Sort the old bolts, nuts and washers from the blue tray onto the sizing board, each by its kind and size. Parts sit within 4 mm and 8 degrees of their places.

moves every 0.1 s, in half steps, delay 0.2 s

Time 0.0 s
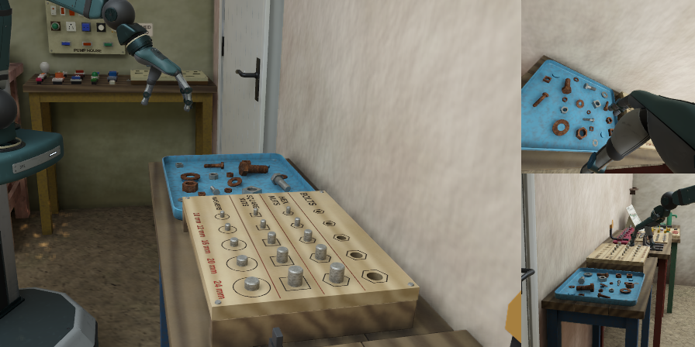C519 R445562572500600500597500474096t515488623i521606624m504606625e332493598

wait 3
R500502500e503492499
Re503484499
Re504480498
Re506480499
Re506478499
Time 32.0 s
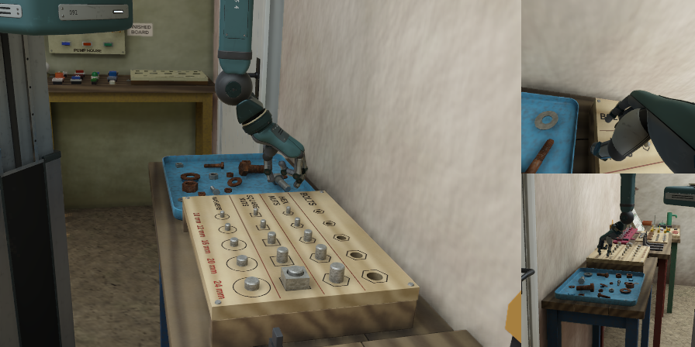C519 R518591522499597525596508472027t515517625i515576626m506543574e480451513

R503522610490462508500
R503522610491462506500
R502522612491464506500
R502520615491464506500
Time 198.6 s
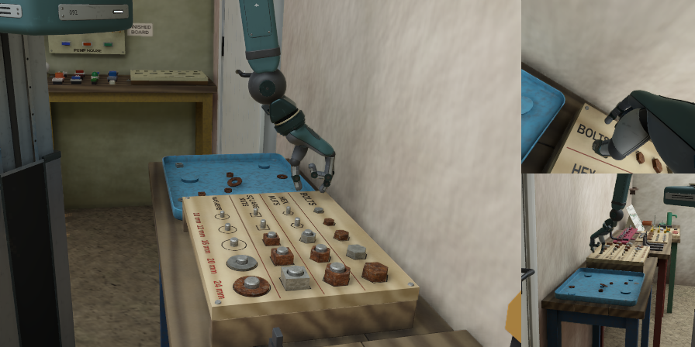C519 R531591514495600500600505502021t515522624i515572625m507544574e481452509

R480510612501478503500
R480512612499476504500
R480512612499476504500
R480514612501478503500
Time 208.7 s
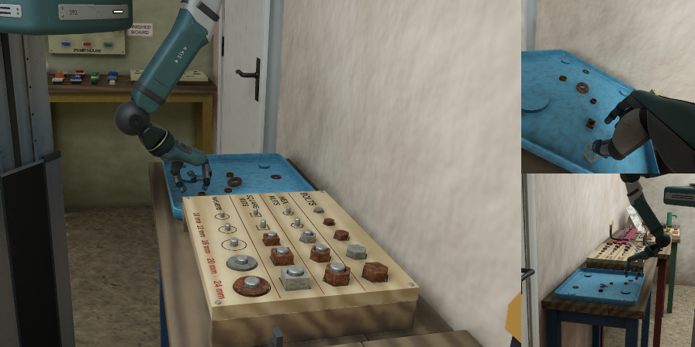C519 R465608547506596527599490513021t515522624i515572625m507544574e474484543

R509516501
R518508502500502500500
R524504504
R525502505
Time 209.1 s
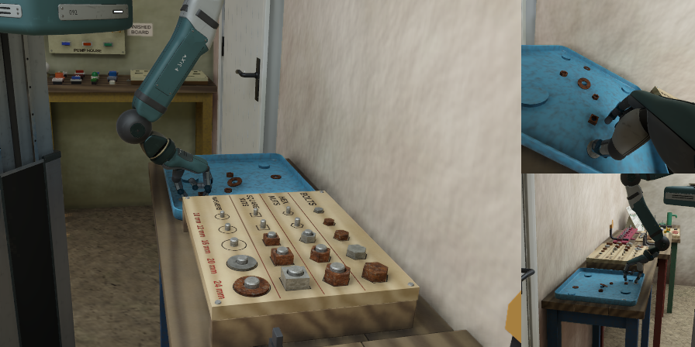C519 R466612547506596527599490513021t516522624i515572625m507544574e473488543

R528502505
R527502503501502498500t498500500
R522492503
R515482503
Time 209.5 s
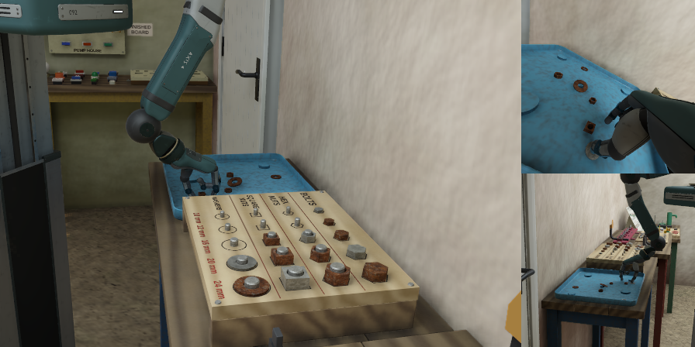C519 R471612548507596527599490512022t516521624i515572625m507544574e474486542

R507474500
R501472498500500500500t500501500
R500480500
Rt501500500
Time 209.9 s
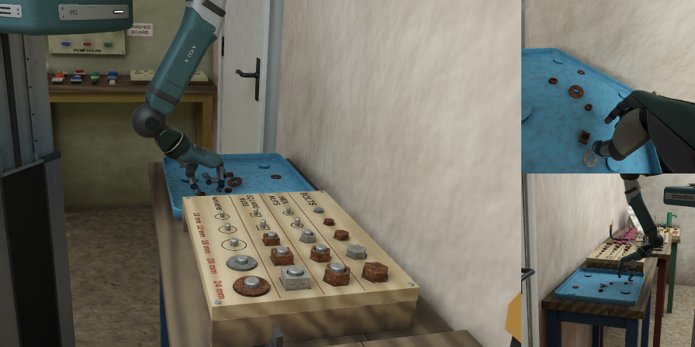C519 R474608549507596527599489511022t514521624i515572625m507544574e475482542

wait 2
Rt500499501i500502501
Rt500492502i500510502
Rt500481501i500520501
Rt500475499i500527498
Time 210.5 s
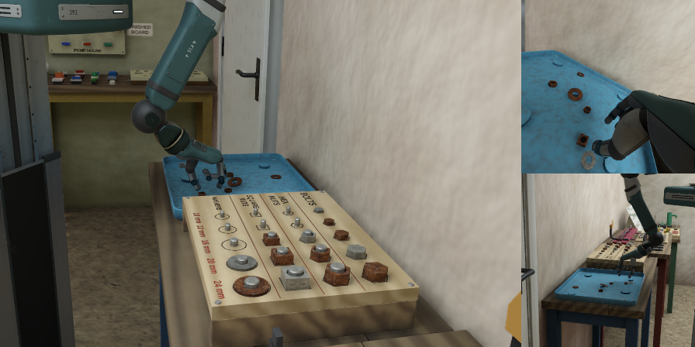C519 R474607549507596527599490511022t515521624i515573625m507544574e475479542

Rt500476497i500522497
Rt500483497i500514497
hold
hold
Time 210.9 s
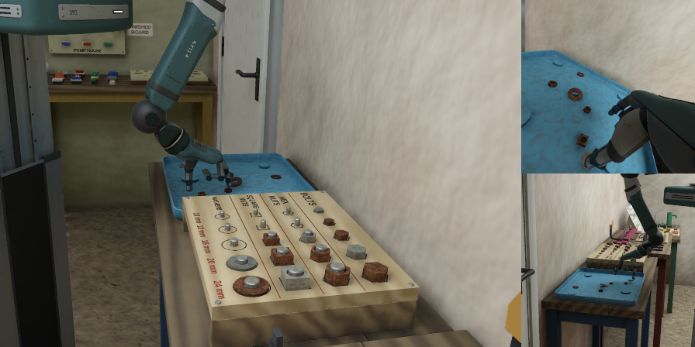C519 R474607549507596527599490511060t515497625i515600625m507544574e475479542

hold
hold
R506500506497496501500t500504502i500498501
R511498512493490500500t500516501i500488502
R517498521487484501500t500517500
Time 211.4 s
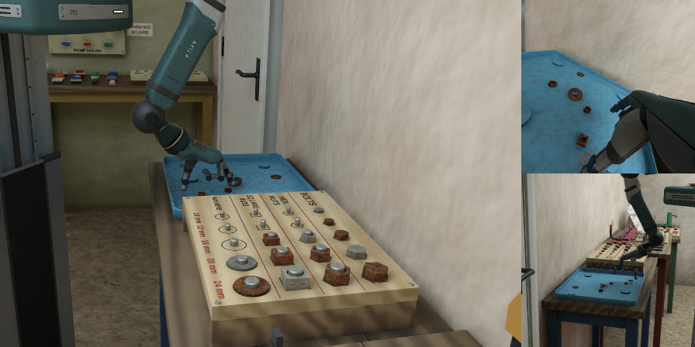C519 R474607549507596527599490511072t515487623i515606624m507544574e475479542

R521498529484480502500t500512500i500487498
R525496534482476502500i500489492
R529496536482474502500t501500499i501488485
R530496537482474502500t500499497i501489485
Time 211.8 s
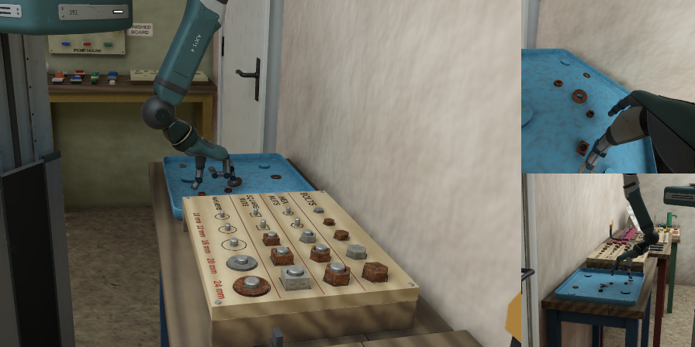C519 R477607553504598520597491522050t514503626i515592625m507544574e474475545

R529498536482474502500t501504494i501490490
R522506532484478502500t501510486i501490496
R518514524488482499500t501511484i501494499
R510524514493490500500t500510487i501495500
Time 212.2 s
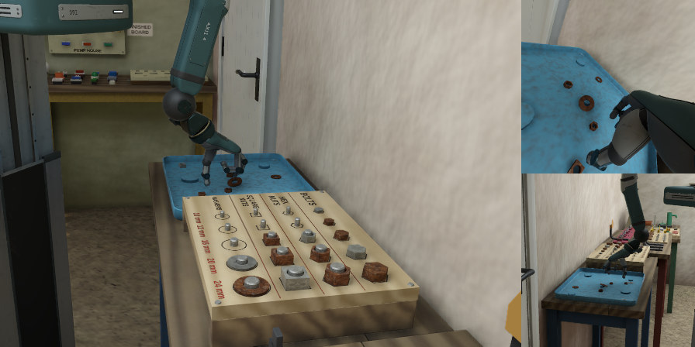C519 R483606560500600506591497541039t515505623i516576609m507544574e472468549

R504530508497494501500t500509494
R501520503t501509498i500498500
R500506500500500500500t500500499i500497499
R500500500t500499500i500499500
